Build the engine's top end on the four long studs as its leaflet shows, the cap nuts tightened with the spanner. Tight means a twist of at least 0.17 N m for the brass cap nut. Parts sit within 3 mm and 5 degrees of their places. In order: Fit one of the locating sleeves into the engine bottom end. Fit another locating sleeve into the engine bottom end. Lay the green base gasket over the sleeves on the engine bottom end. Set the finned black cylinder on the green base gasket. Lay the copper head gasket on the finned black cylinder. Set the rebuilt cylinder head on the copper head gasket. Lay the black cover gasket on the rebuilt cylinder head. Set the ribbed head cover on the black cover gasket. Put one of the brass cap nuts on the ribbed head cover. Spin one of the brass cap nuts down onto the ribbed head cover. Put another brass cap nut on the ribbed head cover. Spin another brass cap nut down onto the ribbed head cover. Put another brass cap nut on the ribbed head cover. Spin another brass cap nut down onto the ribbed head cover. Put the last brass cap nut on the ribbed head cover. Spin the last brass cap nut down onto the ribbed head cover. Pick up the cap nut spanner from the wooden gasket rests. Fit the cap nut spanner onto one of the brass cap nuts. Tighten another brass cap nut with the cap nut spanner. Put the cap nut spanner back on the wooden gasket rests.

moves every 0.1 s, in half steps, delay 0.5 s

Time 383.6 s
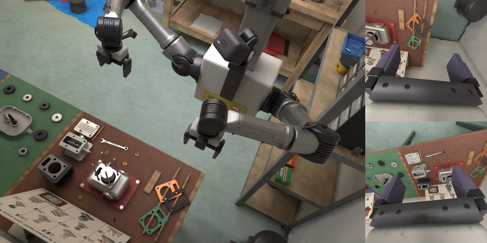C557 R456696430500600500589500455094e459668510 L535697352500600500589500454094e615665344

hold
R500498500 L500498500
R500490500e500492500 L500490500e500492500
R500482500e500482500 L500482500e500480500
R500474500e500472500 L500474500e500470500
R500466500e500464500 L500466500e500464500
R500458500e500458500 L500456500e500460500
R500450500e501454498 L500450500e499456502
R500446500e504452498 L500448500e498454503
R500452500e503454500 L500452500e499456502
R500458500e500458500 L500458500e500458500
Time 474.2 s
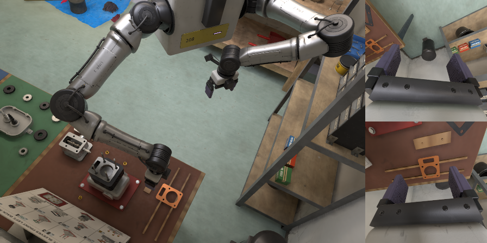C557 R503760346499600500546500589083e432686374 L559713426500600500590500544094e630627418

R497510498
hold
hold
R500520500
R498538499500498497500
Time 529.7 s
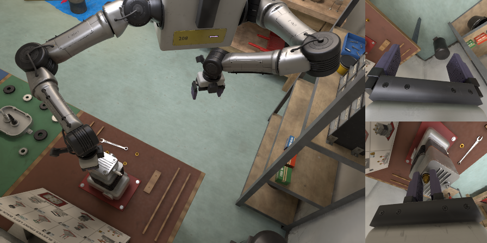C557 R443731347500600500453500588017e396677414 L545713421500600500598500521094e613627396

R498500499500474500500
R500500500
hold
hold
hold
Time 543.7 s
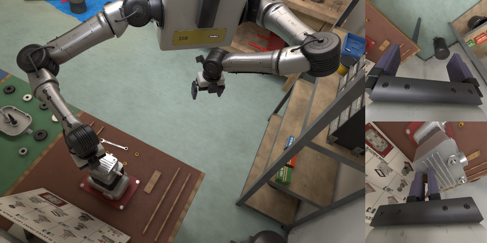C557 R443732347500600500590501543010e396680414 L545713421500600500598500521094e613627396

R500500500500620500500
R502500501500618500500
R503500500500618500500
R503502500500618500500
R501502498498610499500
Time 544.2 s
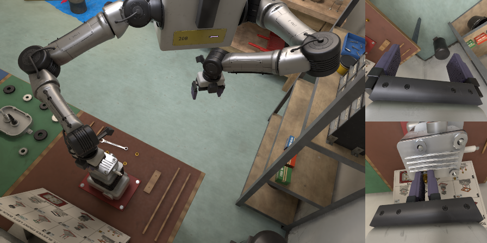C557 R443732347500600500580500440010e397682415 L545713421500600500598500521094e613627396

R500500500500570500500
R500500500500528500500
hold
hold
R500500500500498500507
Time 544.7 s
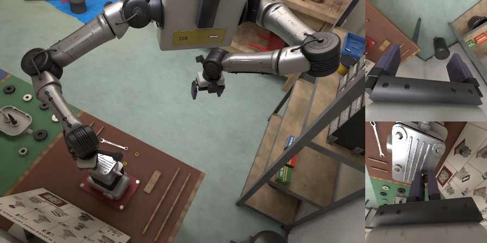C557 R443732347500600500485500401011e398685415 L545713421500600500598500521094e613627396

hold
hold
hold
R500496500
R500472500
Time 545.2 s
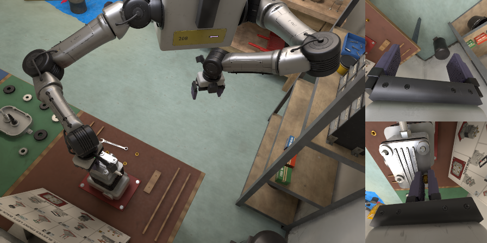C557 R443732347500600500464500407011e398686415 L545713421500600500598500521094e613627396

R499448504500496500504
R499448522500470500500
R501466543500440500500
R500492560500422500500
R499512564500414500500
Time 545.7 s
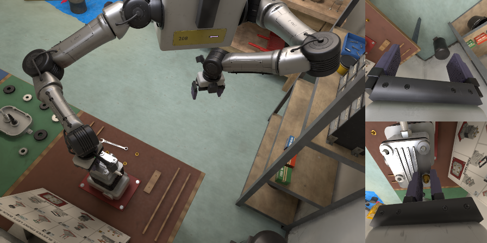C557 R443730348500600500465500407018e398685415 L545713421500600500598500521094e613627396

R500522567500410500500
R500524567500410500500
R500522567502412501500
R500524567503410500500
R500536567501410498500
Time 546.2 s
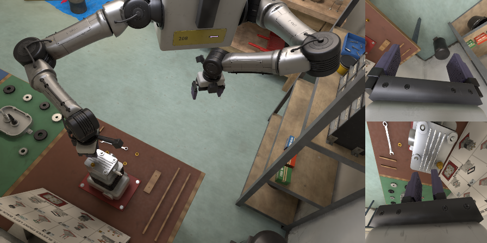C557 R443723359500600500517500401022e391675422 L545713421499600500598500521094e613627396

R499554564500414500500
R501580556500426500500
R501602543501440498500
R501616528501460498500
R500620517500478500500
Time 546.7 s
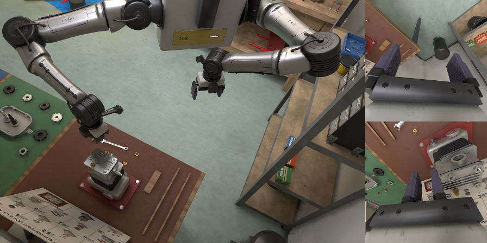C557 R443731377500600500584500446022e385662430 L545713420499600500598500521094e613627396

R501620508e521580498
R500614503
R501592498499500502500
R500566500
R500534500
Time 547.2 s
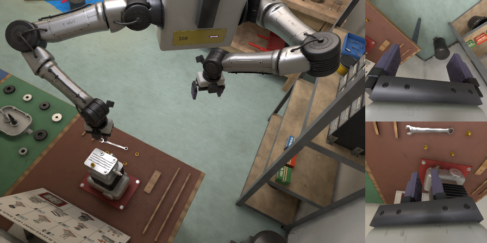C557 R443758387500600500600500491022e387673432 L545713421500600500598500521094e613627396

hold
R498500499
hold
hold
hold
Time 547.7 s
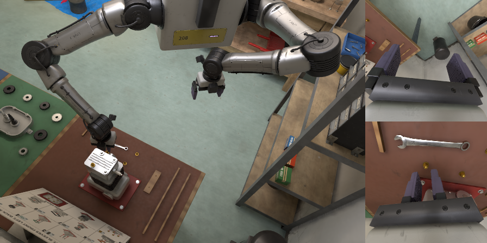C557 R444779387500600500600500492022e392688432 L545713421500600500598500521094e612627396

R500518500
R500534500
R503538502
R502532501
R500528500
R500522500
R500512500
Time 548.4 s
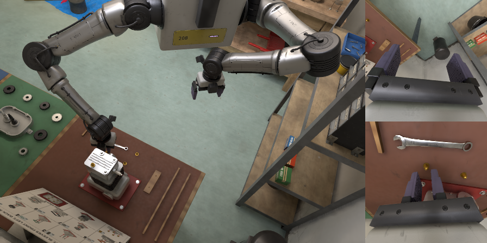C557 R443782387500600500600500492022e393690432 L545713420500600500598500521094e613627396

R500504500
hold
R500500500501500498478
hold
hold
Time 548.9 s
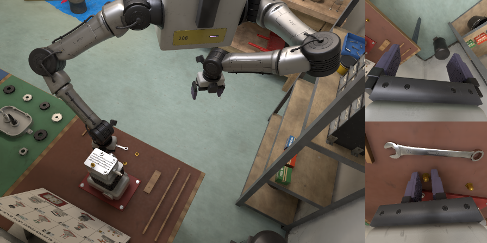C557 R444789387500600500600500492022e395695432 L545713421500600500598500521094e613627396

hold
hold
hold
hold
hold
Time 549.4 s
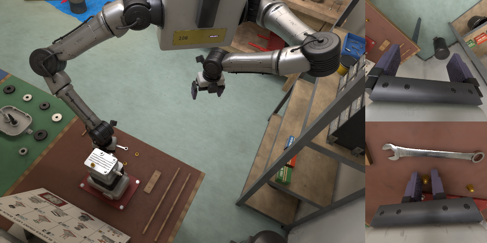C557 R444789387501600500600500492020e395695432 L545713421500600500598500521094e613627396

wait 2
R500472500
R500440500
R498408499
R500388497500496500500
R502378494500486500500
R504376491500474500500
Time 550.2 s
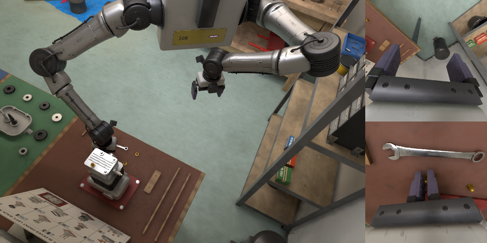C557 R444789387500600501600500492009e394693432 L545713421500600500598500521094e613627396

R509382484500454500500
R512392477500434500500
R517418470501420498500
R518444466500412500500
R519462467500408500500
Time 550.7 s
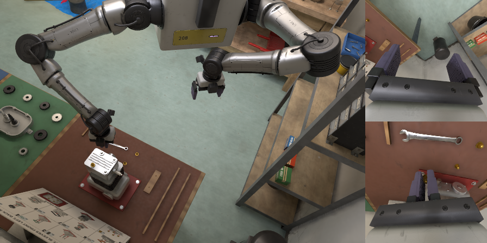C557 R444762387500600500600500499009e387674431 L545713421499600500598500521094e613627396

R518468466500408500500
R516468465500408500500
R518468466500408500500
R517468468499408502500
R518468469499408502500
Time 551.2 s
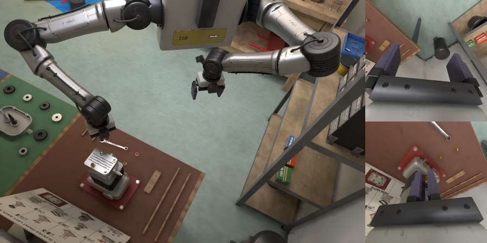C557 R448739380500600500579500561009e387668428 L545713421500600500598500521094e613627396

R517468468500408500500
R517468468500408500500
R517468468500408500500
R517468468500408500500
R518468466500408500500
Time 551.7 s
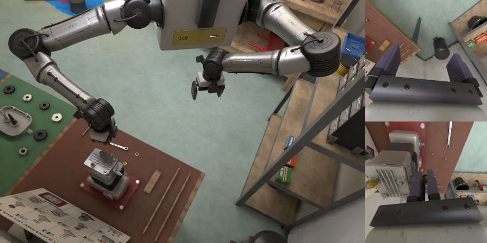C557 R452731371500600500506500600009e390673422 L545713421500600500598500521094e612627396

R519468467500408500500
R517470468500408500500
R516480469498412499500
R515518474498428499500
R512558481499448502500
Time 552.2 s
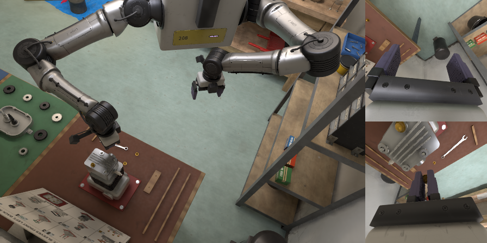C557 R457722362500600500429500571009e395677415 L545713421500600500598500521094e612627396

R506566492499470502500
R500550497
R498524499
R500508500
hold
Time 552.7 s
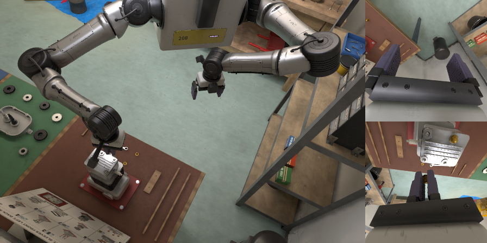C557 R461720354500600500400500503009e400681408 L545713420500600500598500521094e612627396

hold
R500502500
R500504500501500498500
R500510500
R498512499
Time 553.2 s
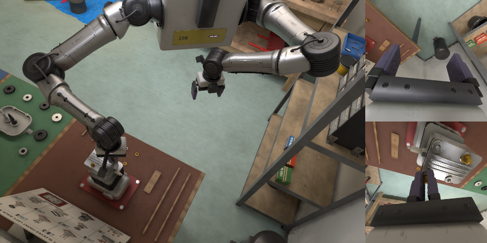C557 R461729353500600500400500494009e401683409 L545713421500600500598500521094e613627396

R500508500
R500502500500508500500
R500502500500548500500
R500502500500592500500
R500502500500614500500
R500502500502618501500
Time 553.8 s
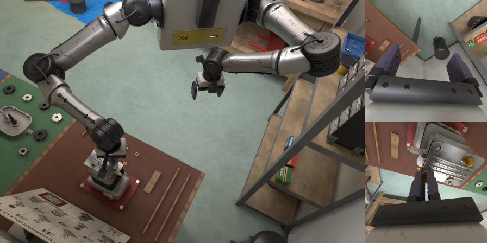C557 R461731353501600500400501494009e401683409 L545713421500600500598500521094e613627396

R500502500502618501500
R500502500500618500500e502508501
R499502502500620500500
R499502502500620500500
R500502500500618500500
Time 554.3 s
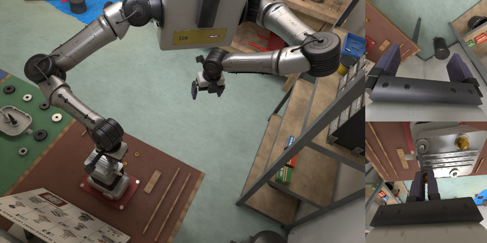C557 R461731353501600500418501557009e402686410 L545713421500600500598500521094e613627396

R500502500500618500500
R500502500500618500500
R499502502500618500500
R500502500501618498500
R500502500501618498500
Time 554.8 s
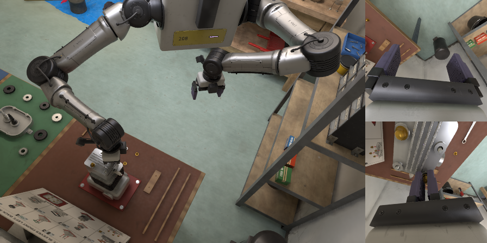C557 R461731353500600499513500599009e403689411 L545713420500600500598500521094e613627396

R500502500500618500500
R500502500500618500500
R500502500500616500500
R500502500500618500500
R500502500500618500500e509514504
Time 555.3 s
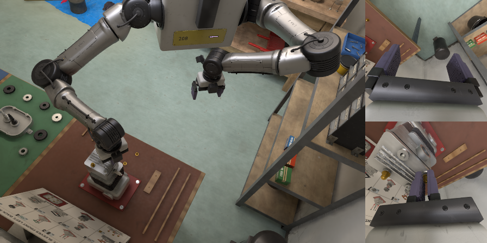C557 R461731353500600500594500535009e405694412 L545713421500600500598500521094e613627396

R500502500501618498500e500502503
R500502500501618498500e497496500
R500502500500618500500
R500502500500618500500
R500502500500610500500
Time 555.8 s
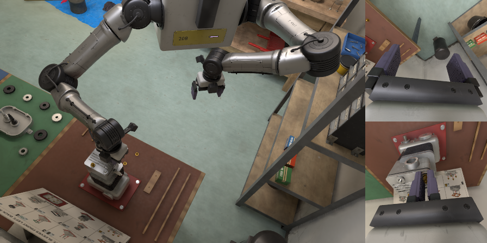C557 R461731353500600500575500434009e408701413 L545713421500600500598500521094e613627396

R500502500500570500500
R500502500500526500500
hold
hold
R500502500500498500510
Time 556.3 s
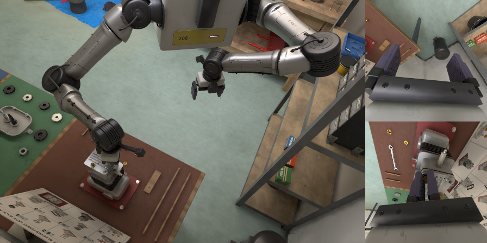C557 R461731353500600500477500403009e411705415 L545713421500600500598500521094e613627396

R500502500500498500508
hold
hold
hold
R500500500500500500500
R500500500500492500500
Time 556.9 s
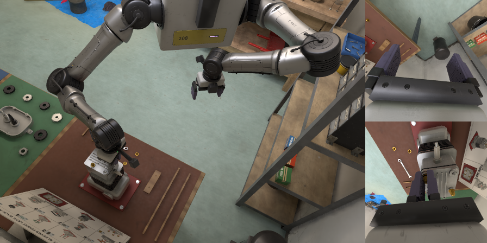C557 R461731353500600500457500410009e411706415 L545713421500600500598500521094e613627396

R500498500500452500500e485476494
R501496498500408500500e469446484
R498496499500386500500
R498498499500382500500
R502498501500380500500
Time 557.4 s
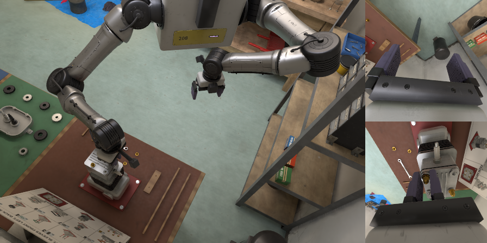C557 R461732353500600500459500409017e411706415 L545713421500600500598500521094e613627396

R502496501500382500500
R500498500500382500500
R500500500500382500500
R500500500500382500500
R500500500500382500500
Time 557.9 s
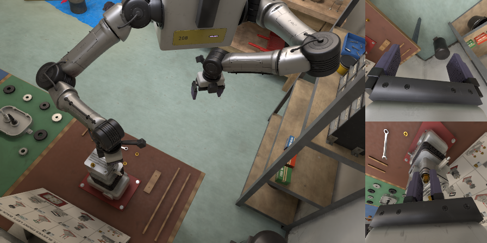C557 R461731353500600500553500415017e406695412 L545713421500600500598500521094e613627396

R498500499500380500500
R500500500501380498500
R500498500500382500500
R500500500500382500500
R500500500500382500500
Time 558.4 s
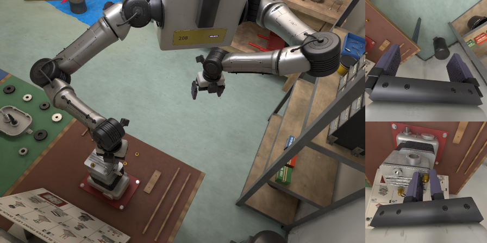C557 R461731353499600500600501507017e403690411 L545713421500600500598500521094e613627396

R500500500500382500500
R500500500500380500500
R500500500500382500500
R500500500500382500500
R500500500500382500500
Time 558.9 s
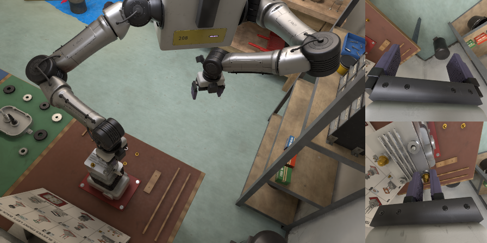C557 R461731353500600500540500592017e402685410 L545713421500600500598500521094e612627396

R500500500498382499500
R500500500498382499500
R500500500500382500500
R500500500500388500492
R500500500500430500500
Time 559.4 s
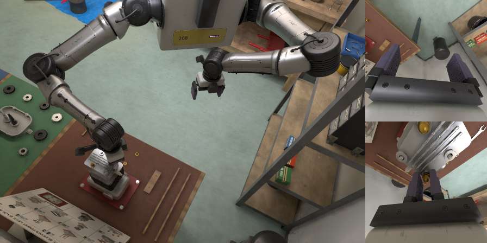C557 R461731353500600500437500577017e401682409 L545713421500600500598500521094e612627396

R500500500500474500500
hold
hold
hold
hold
